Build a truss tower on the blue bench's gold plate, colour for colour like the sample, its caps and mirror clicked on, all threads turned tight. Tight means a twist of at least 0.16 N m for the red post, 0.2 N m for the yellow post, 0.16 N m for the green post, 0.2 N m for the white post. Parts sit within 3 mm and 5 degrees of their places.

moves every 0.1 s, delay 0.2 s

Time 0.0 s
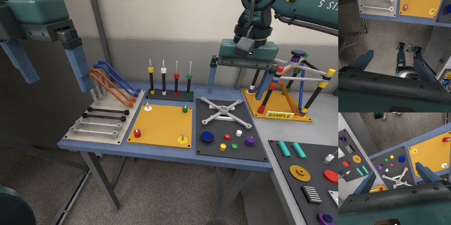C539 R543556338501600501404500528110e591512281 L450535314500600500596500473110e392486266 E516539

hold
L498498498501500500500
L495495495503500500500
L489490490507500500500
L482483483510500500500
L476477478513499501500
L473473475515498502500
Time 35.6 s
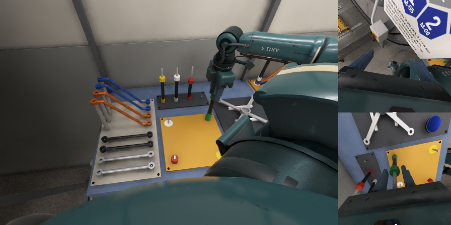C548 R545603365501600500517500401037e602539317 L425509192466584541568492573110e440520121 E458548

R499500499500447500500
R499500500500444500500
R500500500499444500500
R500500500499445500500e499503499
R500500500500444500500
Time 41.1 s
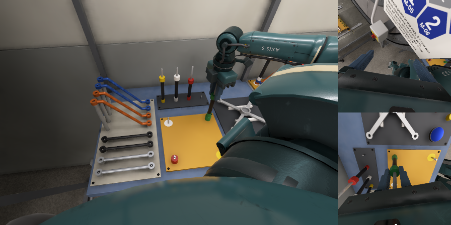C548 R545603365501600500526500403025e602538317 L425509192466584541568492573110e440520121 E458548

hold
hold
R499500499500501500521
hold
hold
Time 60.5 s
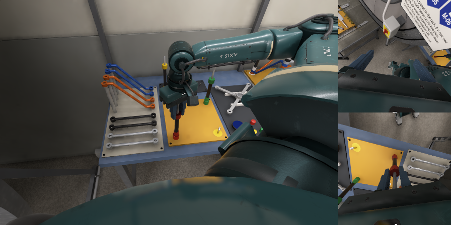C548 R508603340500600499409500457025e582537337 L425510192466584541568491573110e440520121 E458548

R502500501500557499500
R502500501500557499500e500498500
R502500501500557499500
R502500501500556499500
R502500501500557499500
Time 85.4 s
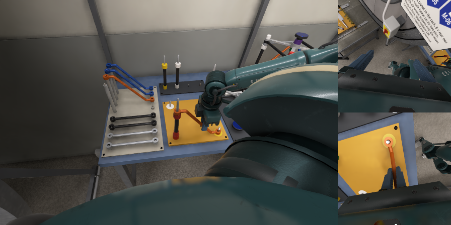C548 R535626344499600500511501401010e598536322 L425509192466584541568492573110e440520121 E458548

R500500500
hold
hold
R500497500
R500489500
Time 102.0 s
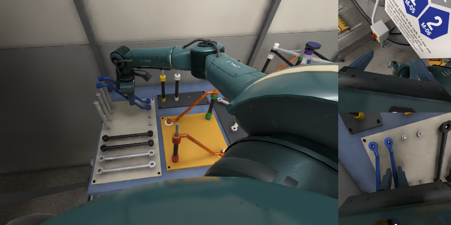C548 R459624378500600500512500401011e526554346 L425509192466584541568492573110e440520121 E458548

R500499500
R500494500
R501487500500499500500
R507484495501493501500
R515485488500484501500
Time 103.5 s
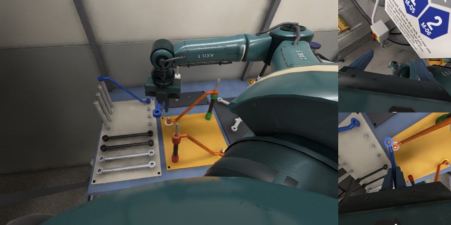C548 R499605346499600501600501499010e574542341 L425509192466584541568492573110e440520121 E458548

R505504496500494500500
R502502499
hold
hold
hold
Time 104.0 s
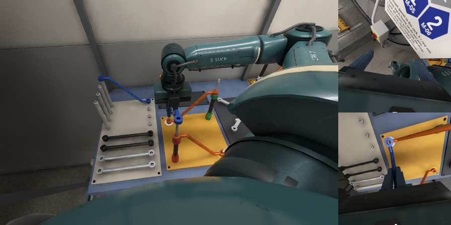C548 R503606343499600500599501512010e578542339 L425509192466584541568492573110e440520121 E458548

R500506499
R499512498499499500500
R499516499e496500502
R500516500
R500517500501500500500
R500519499
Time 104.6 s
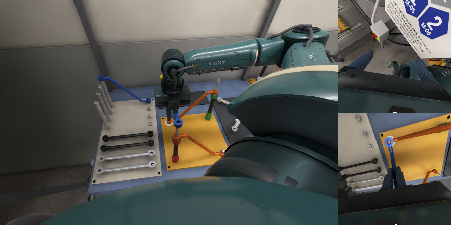C548 R502611343500600499599500512010e576542340 L425509192466584541568492573110e440520121 E458548

R500518500500500500500
R500517500
R500515500
R500511500
R500506500
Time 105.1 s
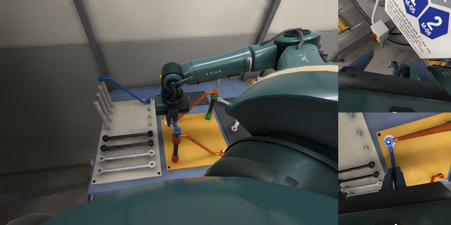C548 R502621343500600500599500513010e575545340 L425509192466584541568492573110e440520121 E458548

hold
hold
R500501500500500500526
hold
hold
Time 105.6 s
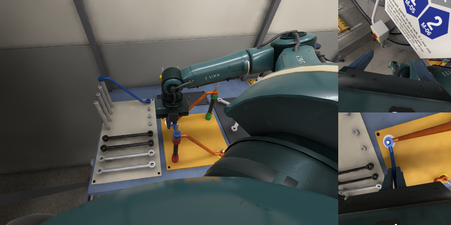C548 R502623343500600500599500513011e575546340 L425509192466584541568492573110e440520121 E458548

hold
hold
hold
R500495500
R500487500
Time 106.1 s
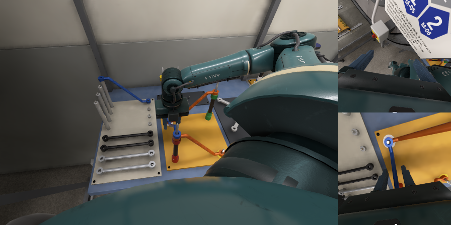C548 R503623343500600500599500513036e574546340 L425509192466584541568492573110e440520121 E458548

R495477505500505500500
R487469514500513500500
R476470525500524500500
R465477535500535500500
R459486541499540499500
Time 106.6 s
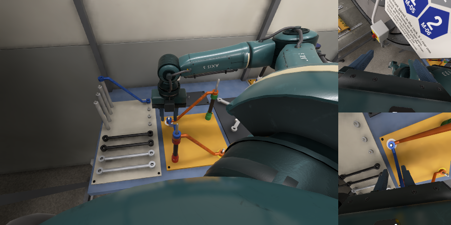C548 R497611349499600500600501493036e571544342 L425509192466584541568492573110e440520121 E458548

R457493543499542499500e453500514
R456498544500544500500
R457500544501544500500
R457502544500543500500
R458502543500541500500
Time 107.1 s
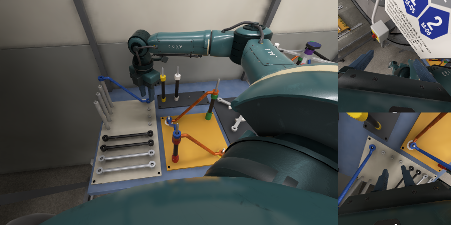C548 R474607372500600499565499424036e545545349 L425509192466584541568492573110e440520121 E458548

R464505537501536500500
R473509528501527500500
R484512517501516500500
R493514508501507500500
R499511503502502500500
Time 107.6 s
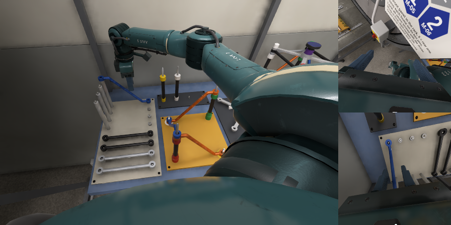C548 R458610388500600498513498401036e519547346 L425509192466584541568492573110e440520121 E458548

R501506501
hold
R500501500
hold
hold
hold
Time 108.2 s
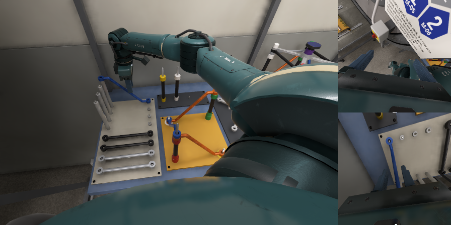C548 R457613389500600500511500401036e518548346 L425509192466584541568492573110e440520121 E458548

R500506500
R501512500500499500500
R501519500
R501523500
R500520500
R500511500
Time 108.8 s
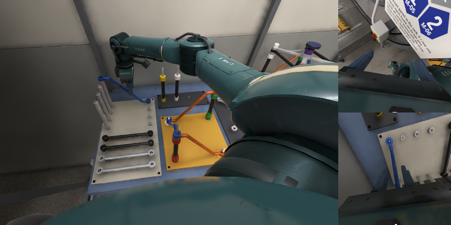C548 R458619389500600500512500401036e517552344 L425509192466584541568492573110e440520121 E458548

R500505500500499500500
hold
hold
R500500500
hold
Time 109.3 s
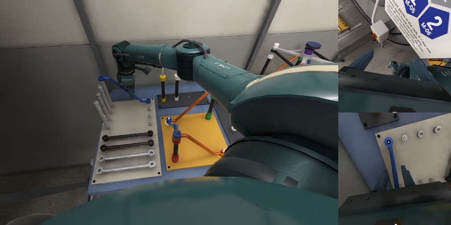C548 R458624389500600500513500401036e516553344 L425509192466584541568492573110e440520121 E458548

hold
R500500500500500500464
hold
hold
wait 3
R500495500
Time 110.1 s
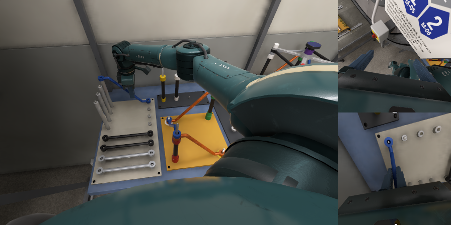C548 R458624389500600500513500401010e516553344 L425509192466584541568492573110e440520121 E458548

R500485500
R502469499500497500500
R506452497500492500500
R514443493500480500500
R524444488500466500500
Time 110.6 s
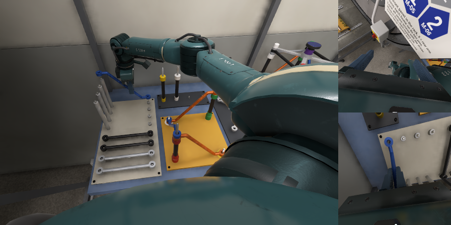C548 R459611389500600500518500402010e521548346 L425509192466584541568492573110e440520121 E458548

R531455484499456500500
R534466481499450500500
R535477480500448500500
R535485480500447500500
R535491480499447500500
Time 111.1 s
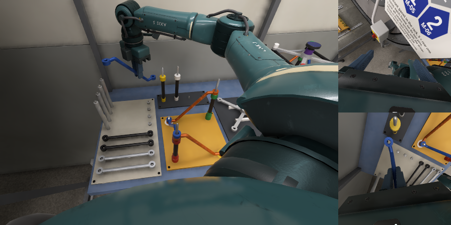C548 R474589380500600501583501445010e543538349 L425509192466584541568492573110e440520121 E458548

R536495480499447500500
R536499480499447500500e540496491
R535501480500448500500
R535502481500448500500
R535504481500448500500
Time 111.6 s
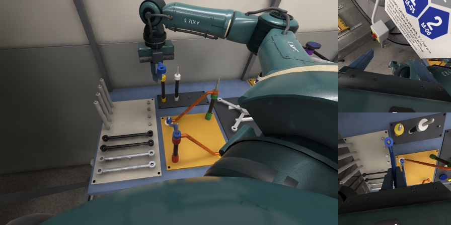C548 R493587369500600500592500538010e565537345 L425509192466584541568492573110e440520121 E458548

R535506480499448500500
R535506480500447499500
R534506481500448499500
R534507481500448500500
R534508481499448500500
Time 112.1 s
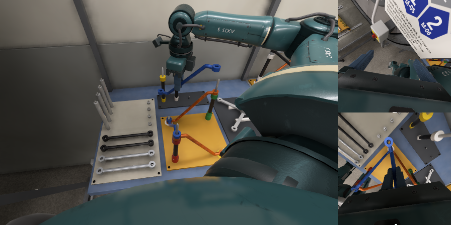C548 R512590358500600500520500598010e584537335 L425509192466584541568492573110e440520121 E458548

R535508480499448500500
R534509480500448500500
R534510481500448500500e528495469
R534511481500448499500e526497467
R535512481500447500500e524495463
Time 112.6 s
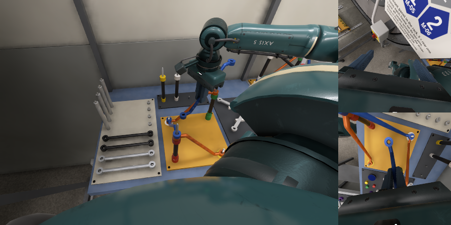C548 R531595348499600500430500572010e600534319 L425509192466584541568492573110e440520121 E458548

R533515482500451500500e521493464
R529518484500457499500e515493470
R521517488500467499500e511494478
R512515493499481500500
R505510497499491500500
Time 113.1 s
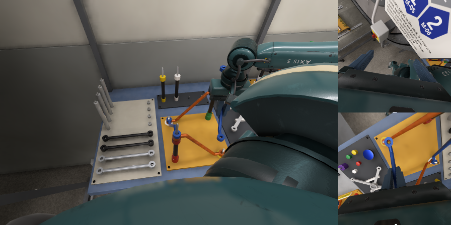C548 R547603339500600500400500497010e610531302 L425509192466584541568492573110e440520121 E458548

R502505499
R500502500
R500501500501500500500
R500500500
R500499500500500500500
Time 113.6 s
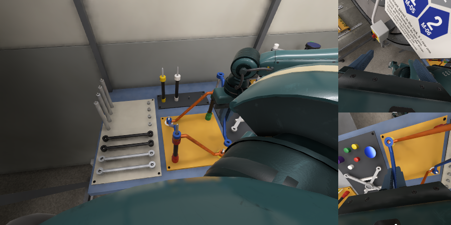C548 R548607338500600500401500489010e611531301 L425510192466584541568492573110e440521121 E458548

hold
hold
hold
R500505501500499500500
R500511502500498501500
R500516502
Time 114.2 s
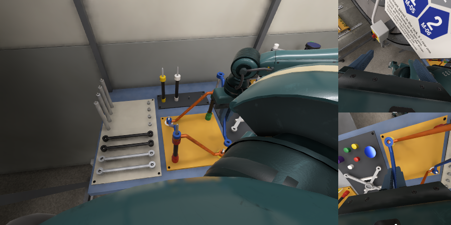C548 R548607338500600500401500488010e611531302 L425510192466584541568492573110e440521121 E458548

R500517501
R500518500
R499518500
R499518500
R500517500499499501500
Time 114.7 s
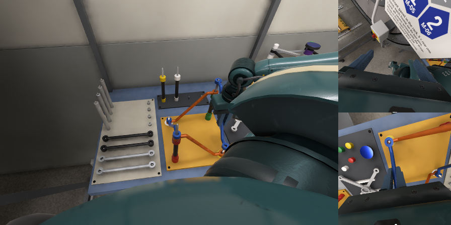C548 R548616338499600500401499487010e609531305 L425510192466584541568492573110e440521121 E458548

R499515500
R500512500
hold
R500502500
hold
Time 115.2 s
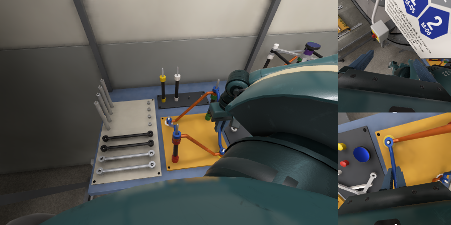C548 R548623338498600499401498486010e607531309 L425510192466584541568492573110e440521121 E458548

hold
R499500500500500500536
hold
hold
hold
hold
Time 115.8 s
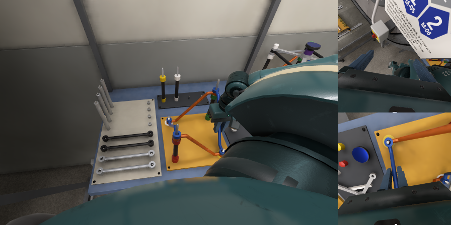C548 R548624338498600499401498486024e607532309 L425510192466584541568492573110e440521121 E458548

hold
hold
hold
R501496500e502502496
R501488501500500499500e504502493
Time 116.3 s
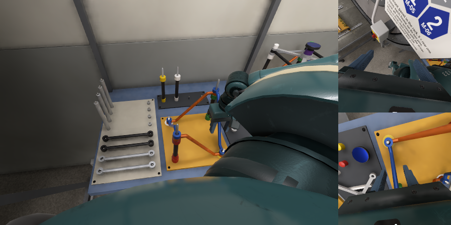C548 R548624338498600499401498486046e607532309 L425510192466584541568492573110e440521121 E458548

R497475502
R492460503
R484453509500500499500
R474454516
R465459524
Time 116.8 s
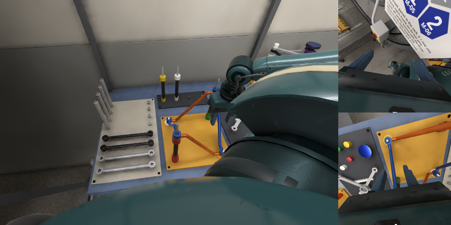C548 R545607340499600500401499486046e609531306 L425509192466584541568492573110e440520121 E458548

R460467530
R458475536500499499500
R459481541
R463486547
R469492551500499501500e461503532
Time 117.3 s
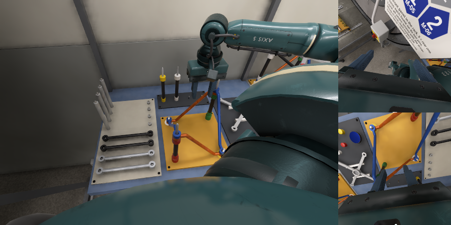C548 R524590358501600499401501485046e593536328 L425509192466584541568492573110e440520121 E458548

R473495555e462500528
R479497557
R486499553
R491501548
R495501537501499500500
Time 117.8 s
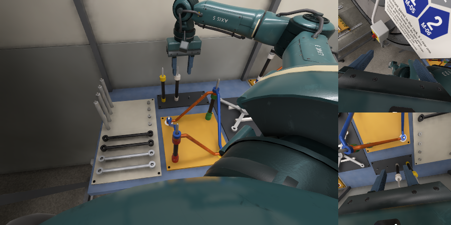C548 R511587386500600499401500484046e572537342 L425509192466584541568492573110e440520121 E458548

R498501524
R500500514
R501500506
hold
R501501501
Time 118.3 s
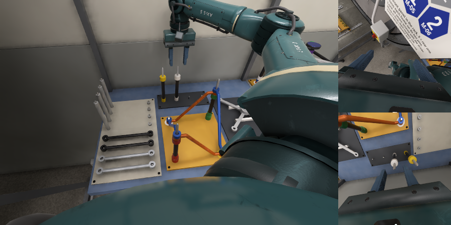C548 R510587398500600499401500484046e563537346 L425509192466584541568492573110e440520121 E458548

hold
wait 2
R500510500
R500521500
R500533500
R500538500
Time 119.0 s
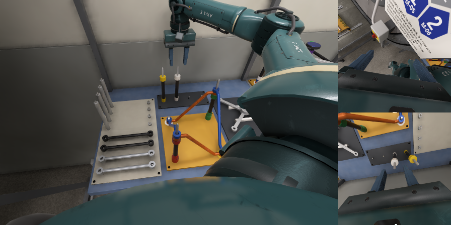C548 R510591398501600500401500484046e563539346 L425509192466584541568492573110e440520121 E458548

R500532499
R500520499501500501500
R499509500
R500503500
hold
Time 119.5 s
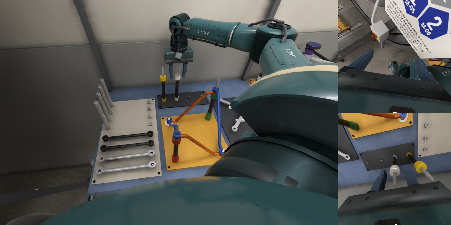C548 R510606398500600500401500484046e564543345 L425509192466584541568492573110e440520121 E458548

R500500500
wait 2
R500500500500500500460
R500500500500500500460
R500500500500500500460
R500500500500500500463
hold
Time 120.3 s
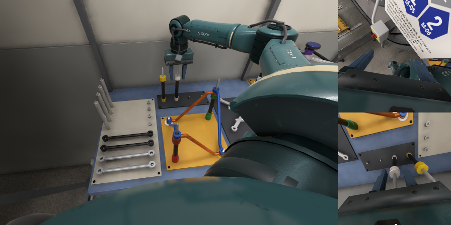C548 R510606398500600500401500484033e564543345 L425509192466584541568492573110e440520121 E458548

hold
R500497500
R500491500
R499485496500498500500
R497483488500494500500
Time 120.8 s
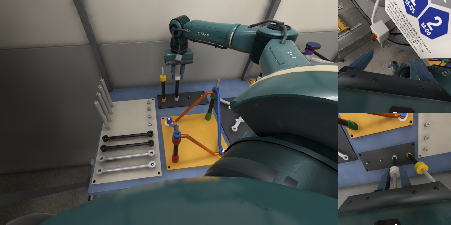C548 R510605398500600500401500484025e564543345 L425509192466584541568492573110e440520121 E458548

R494483474499487500500
R490483460499480500500
R488483450500475500500
R487485445500473500500
R487488448499474500500e510495496
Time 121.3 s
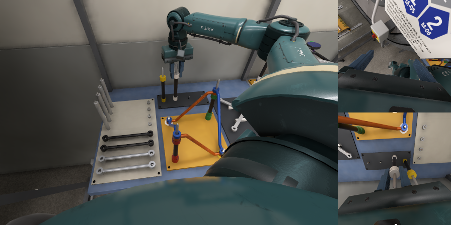C548 R507596385500600500408500462025e571540343 L425509192466584541568492573110e440520121 E458548

R489493456499478500500e505495498
R492497467499483500500
R495502481499490500500
R497503490500495500500
R499502496500498500500
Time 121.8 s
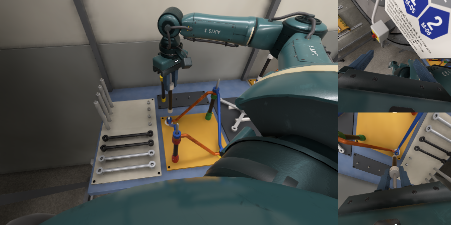C548 R501592362500600500430500429025e574538341 L425509192466584541568492573110e440520121 E458548

hold
R500500500
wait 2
R499501500
R499503500
R500504499
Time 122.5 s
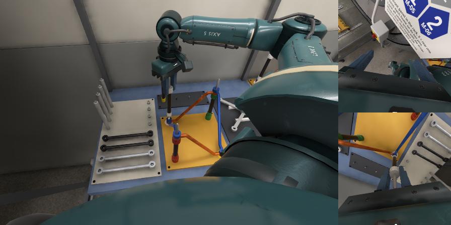C548 R500593360500600500432499427025e573538341 L425509192466584541568492573110e440520121 E458548

R500505499
R500505499
R499505500
R499505500
R500505500
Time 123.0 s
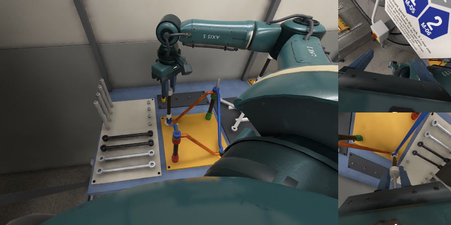C548 R500595360500600500432499427025e573539342 L425509192466584541568492573110e440520121 E458548

R500505500
R500505500
R500505500
R500505500
R500500500
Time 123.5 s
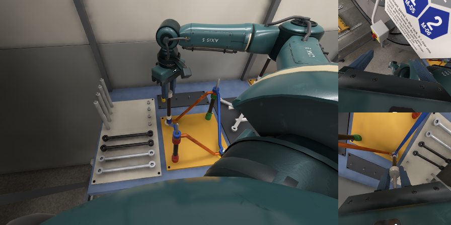C548 R500598360500600500432500427025e573540342 L425509192466584541568492573110e440520121 E458548

hold
hold
hold
hold
hold
R500500499500511500500
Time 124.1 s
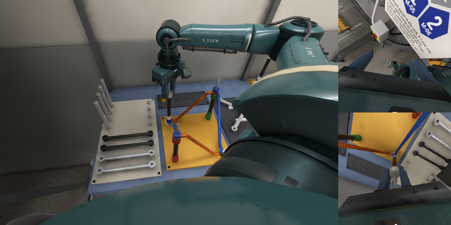C548 R500598360500600500432500427025e573540342 L425509192466584541568492573110e440520121 E458548

R500500499500525500500
R500500500500539500500
R500500500500549499500
R500500500500554499500
R500500499500555499500
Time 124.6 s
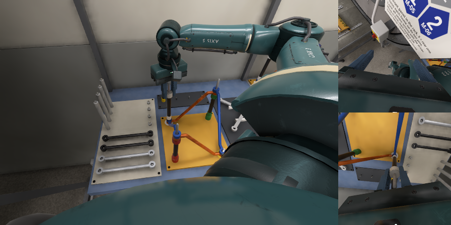C548 R500598360500600500404500472025e573540341 L425509192466584541568492573110e440520121 E458548

R500500499500556499500
R500500500500556499500e499497501
R500500500499555499500
R500500499499556499500
R500500499500556499500
